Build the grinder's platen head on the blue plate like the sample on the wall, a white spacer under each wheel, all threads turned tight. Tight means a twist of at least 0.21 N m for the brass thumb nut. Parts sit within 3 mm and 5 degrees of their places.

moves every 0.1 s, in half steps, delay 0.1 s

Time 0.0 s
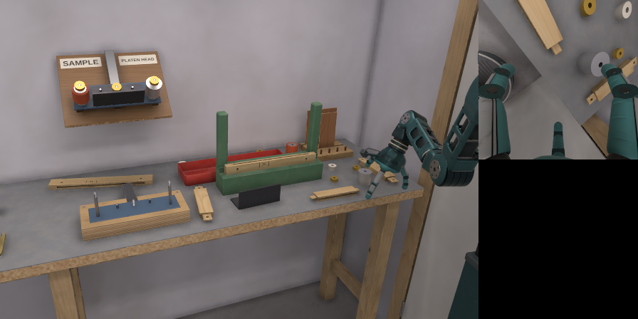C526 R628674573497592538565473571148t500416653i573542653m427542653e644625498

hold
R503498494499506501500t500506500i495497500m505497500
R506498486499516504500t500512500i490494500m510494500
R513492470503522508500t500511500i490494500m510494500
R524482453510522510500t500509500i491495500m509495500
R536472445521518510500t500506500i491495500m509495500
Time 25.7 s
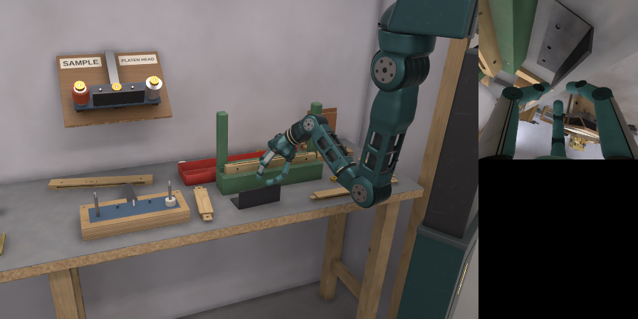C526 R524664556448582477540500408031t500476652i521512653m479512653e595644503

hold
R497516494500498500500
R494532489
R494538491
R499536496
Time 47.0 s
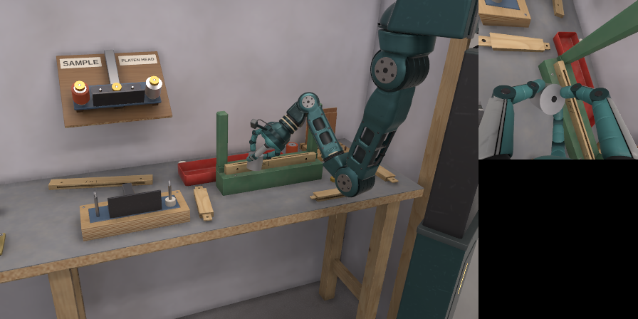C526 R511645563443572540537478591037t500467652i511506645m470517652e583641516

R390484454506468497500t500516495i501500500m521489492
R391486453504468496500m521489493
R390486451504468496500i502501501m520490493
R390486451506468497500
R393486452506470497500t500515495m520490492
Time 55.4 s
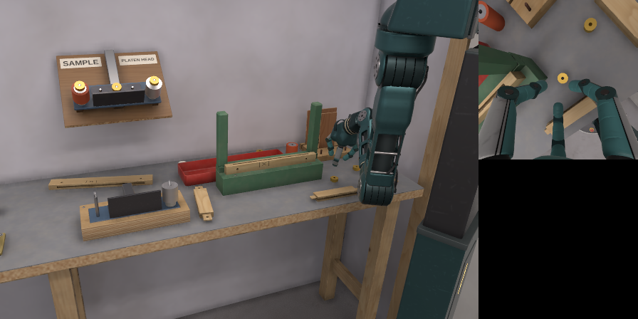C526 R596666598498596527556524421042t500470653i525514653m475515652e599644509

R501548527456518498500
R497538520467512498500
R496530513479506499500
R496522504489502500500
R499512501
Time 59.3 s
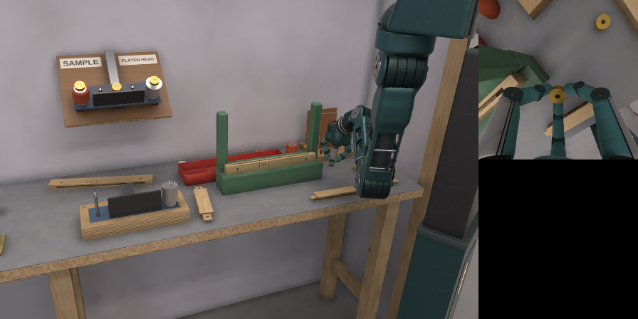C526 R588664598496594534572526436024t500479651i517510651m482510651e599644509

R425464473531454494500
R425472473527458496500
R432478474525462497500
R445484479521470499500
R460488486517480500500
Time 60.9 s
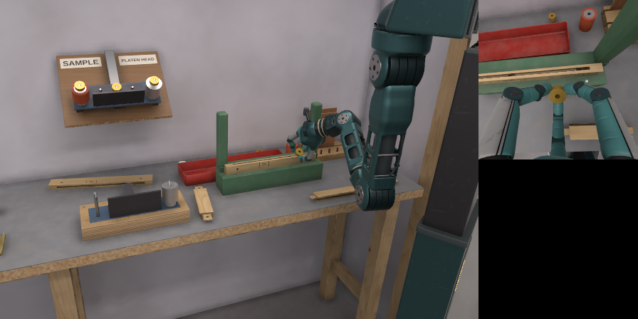C526 R553655588475581554593536489024t500479651i517510651m482510651e593644497

Ri491493495m509493495 B517501565
Ri492493495m509493495 B519501571
Ri492493495m509493495 B520501575
Ri492493495m509493495 B520501577
Ri492493495m509493495 B520502578
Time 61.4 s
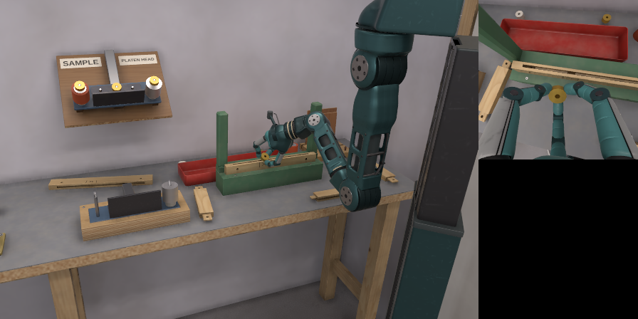C526 R520655574462581545592536514023t500479651i517510651m482510651e582644497

Ri492493495m509493495 B520502577
Ri492493496m509493495 B520502573
Ri492493496m509493495 B518501567
R500500500i492493496m509493495 B516501561
Ri492493495m509493495 B514501554
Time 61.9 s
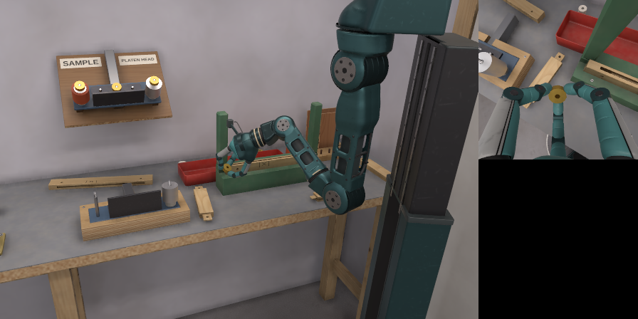C526 R490655551451581533585536539024t500479651i517510651m482510651e572644494

Ri492493495m509493495 B511501544
Ri492493495m509493495 B509501533
Ri492493496m509493495 B506501522
R503498503i492493496m509493495 B503500510
Ri492493496m509493495
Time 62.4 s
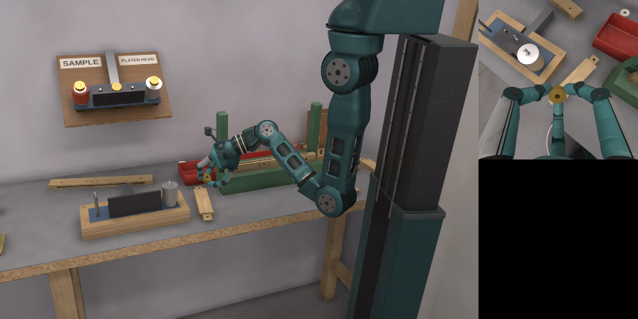C526 R478655536447581527579536550023t500479651i517510651m482510651e568644491

Ri492493496m509493495
Ri492492496m509493495
R500500500i492492495m509493495
Ri492492495m509493495
Ri492492495m509493495
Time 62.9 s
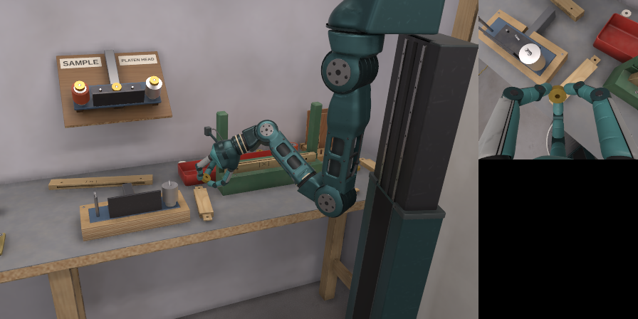C526 R479655537447581526579536550023t500479651i517510651m482510651e568644491

Ri492492496m509492495
Ri492492496m509492495
Ri492492496m509492495
Ri492492495m508492495
R490492501499498496500i492492495m508492495
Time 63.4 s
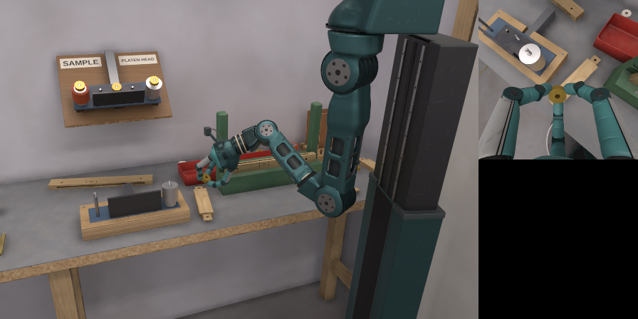C526 R479655537447581526579536550023t500479651i517510651m482510651e568644491

R476482501496496487500i492492495m508492495
R459472501492494480500i492492495m509492495
R446464503490492476500i492492495m509492495
R438458503487490470500i492492495m508492495
R431454501486490466500i492492495m508492495
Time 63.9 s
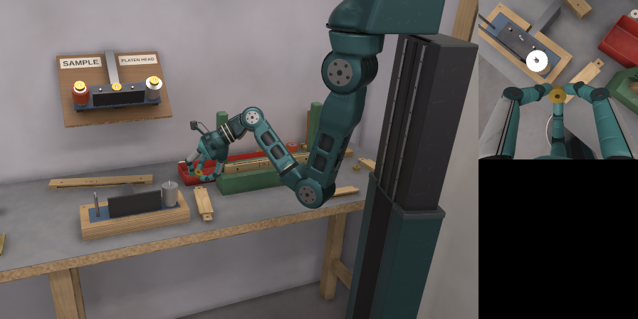C526 R469649537460590519581526552023t500479651i517510651m482510651e546641507

R431456498486490463500i492492495m508492495
R434464496485490462500i492492495m508492495
R445480493486492466500i493492495m508492495
R458498494490494473500i493492496m508492496
R473512496492494480500i493492496m508492496
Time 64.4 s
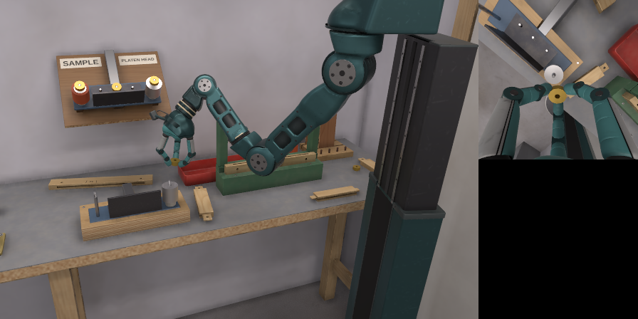C526 R453641536491600503582505557023t500479651i517510651m482510651e517624519

R486518497496496487500i492492496m508492496
R496518499499498493500i492492496m508492495
R499512499i492492495m508492495
R500506500i492492495m508492495
Ri492492495m508492495
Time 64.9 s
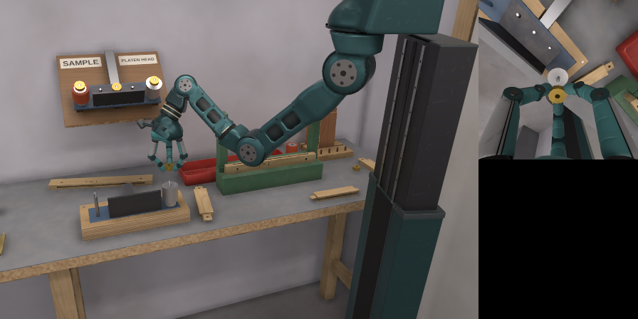C526 R451645535501600500581499559023t500479651i517510651m482510651e515622519

Ri493492496m508492496
Ri493492496m508492496
R500500500i493492496m508492496
R499510501i493492495m508492495
R497524503i493492495m508492495
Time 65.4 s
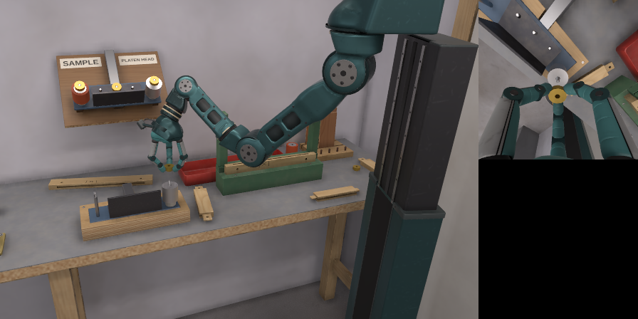C526 R451645535500600500581500559024t500479651i517510651m482510651e515622519

R499532501i493492495m508492495
R500534500i493492496m508492495
R500528500i493492496m508492495
R500520500i493492496m508492495
R500516500i493491496m508492496
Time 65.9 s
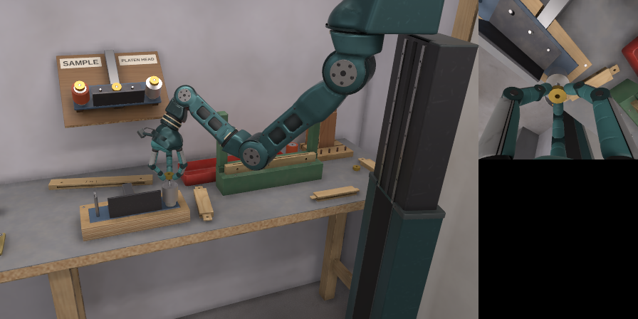C526 R450653536500600500581500559024t500479651i517510651m482510651e517624518

R500514500i493491496m508492496
R500512500t500508497i493491496m508492496
R500508500i493491496m508492495
R500504500i493491496m508492495
Ri493491496m508492495
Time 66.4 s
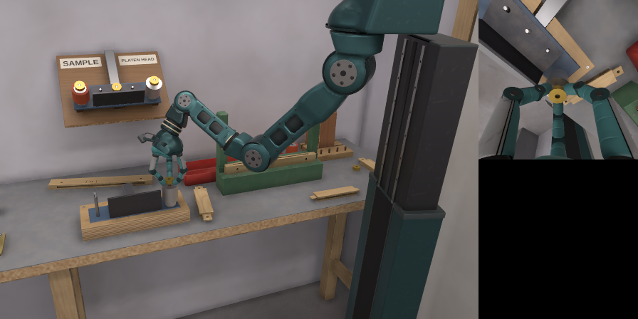C526 R450657535500600500581500559024t500479651i517510651m482510651e518625518

Ri493491495m508492495
Ri493491495m508492495
Ri493492496m507493496
Rt500503499i497497499m503497499
Rt500499500i501500500m500500501
Rm499500500
hold
R497502517
R494500542
R482498513
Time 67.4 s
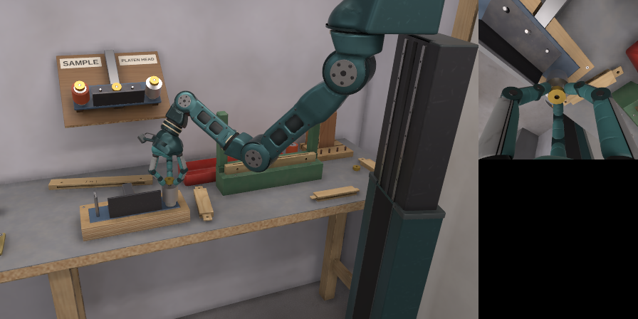C526 R450657538500600500581500559029t500476652i518510651m479512652e517624520

R469500452m504498498
R500500438
R552500471m510494497
R547504519m507496498
R494504557i492495497m502499500
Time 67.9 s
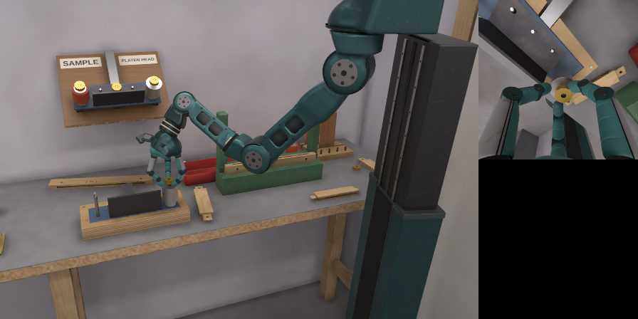C526 R453657533500600501581499559030t500478651i523513653m482510650e521627517

R456500532i494497498
R452502469t500507498i499499500m499501501
R495502446t500505498
R551502472t500501499m509495497
R548504517m506496497
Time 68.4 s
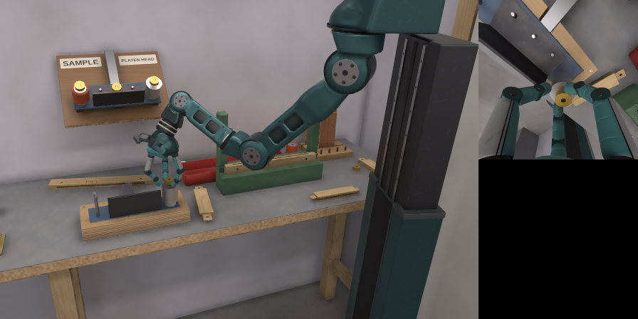C526 R449656533500600501581500559030t500479651i522513653m480512652e520627516

R497502557i493496497m502499499
R459498532t500502500i494497498
R453504470t500507499i498499500m499501501
R495504446t500501500i501500501
R551502472t500498501i504503502m504497500
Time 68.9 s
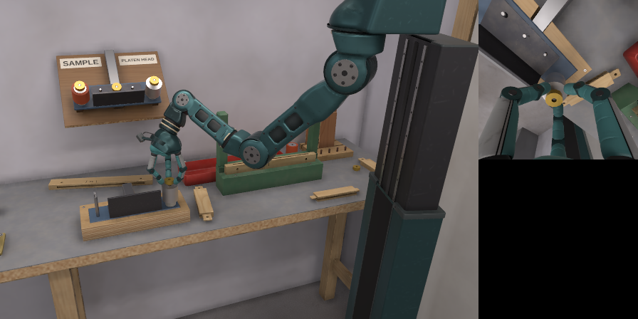C526 R447657534500600500581500559030t500478652i517510651m475514653e517625517

R548502517i502501500m502499500
R496502555
R456498532i498499499
R451502470
R495502446m501500500
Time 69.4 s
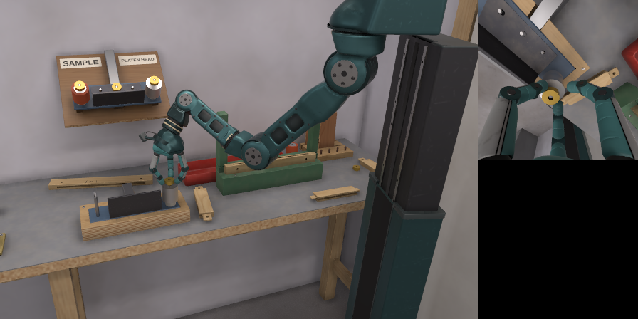C526 R449657538501600500581499559036t500475653i522513652m475514654e516623518

R554500472m506496498
R548500520
R494500559
R455498534m499500500
R449502469t500506498
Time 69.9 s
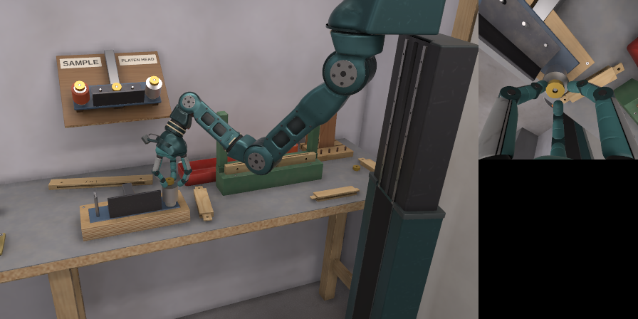C526 R451657539500600501581500559035t500471654i522513652m479512652e517624520

R496504445
R555500471m507496498
R548500520
R494500559m502499500
R455498534
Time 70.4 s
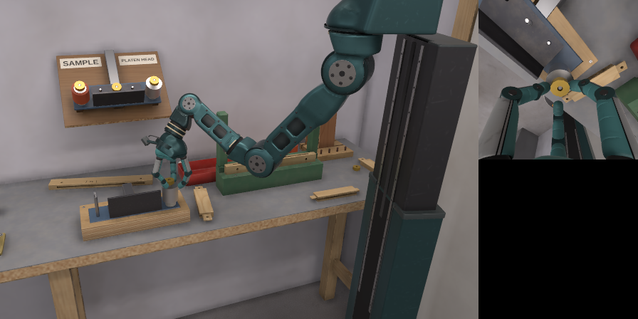C526 R453657535500600500581500559035t500472653i522513653m479512652e519626519

R448502470
R495504446
R555500471
R549500519
R494500559
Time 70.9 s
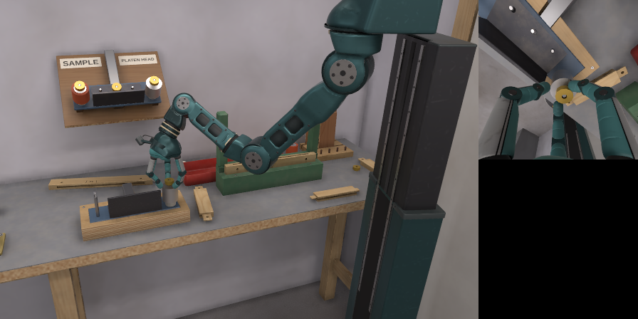C526 R453658533500600501581499559035t500476652i525515653m479512653e521628517

R455500534
R449504472
R495504446
R555500471
R548500520
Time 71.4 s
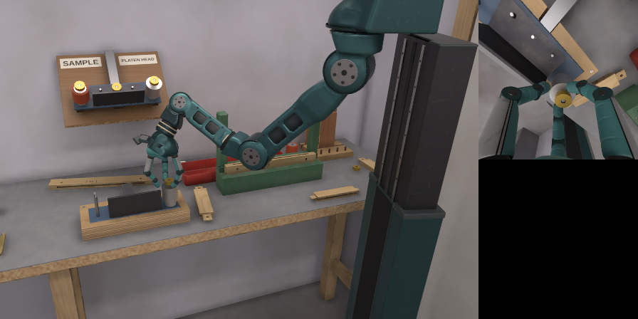C526 R449658533500600501581499559035t500476652i524514653m478513653e520627516

R493500558
R453500532t500501500
R449502472
R495502446
R554500472
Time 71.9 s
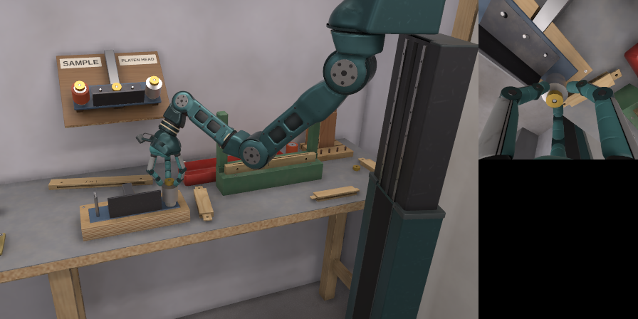C526 R447657534501600500581500559036t500475653i521512652m474515654e517625516

R548500520
R494500559
R453500532
R448502470
R489502449
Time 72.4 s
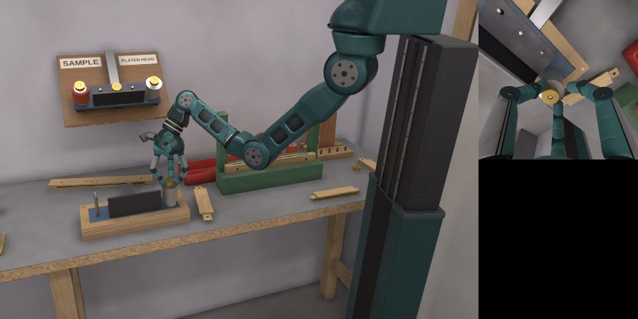C526 R449658538501600500581499559036t500475653i521512652m475514654e516623518

R540500478
R541500504m504497498
R506500514m501499499
R486500514i496498499
hold
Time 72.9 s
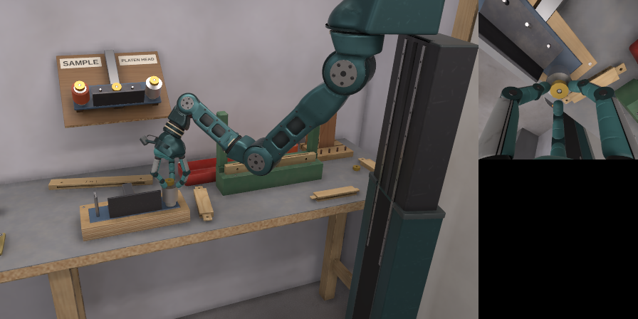C526 R451657535500600501581500559032t500476653i522513653m480512652e519626517

hold
hold
hold
hold
hold
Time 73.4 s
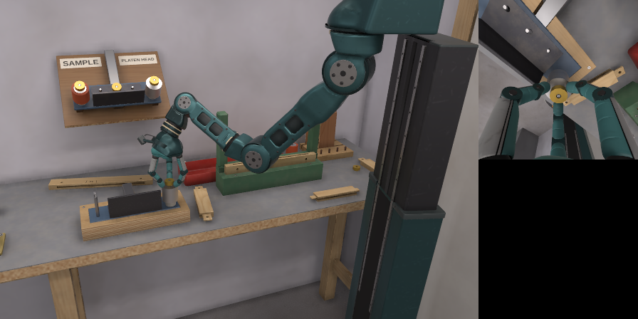C526 R450657535500600500581500559031t500476653i521512652m479512652e518626517

R500500503
hold
hold
hold
R498500527
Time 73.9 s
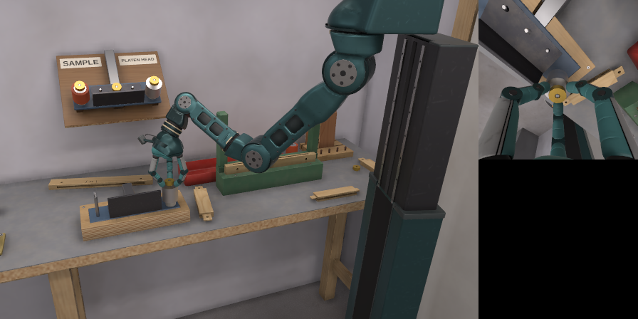C526 R450657535500600500581500559031t500476653i521512652m479512652e519626518

R491500542
R477500497
R473500442
R517498443
R559500483
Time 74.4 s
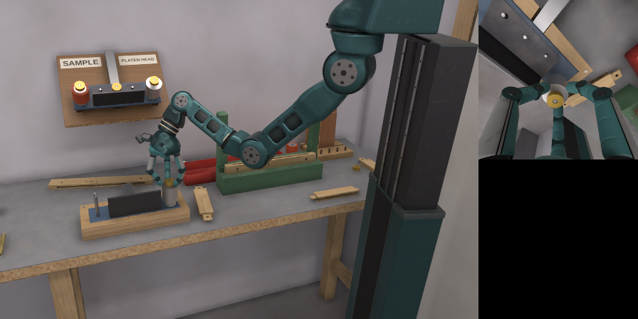C526 R448657534500600500581500559035t500476653i521512652m475514653e518626516

R534502534m502499500
R476500561
R449500517t500503499
R459502456t500506498
R504500453
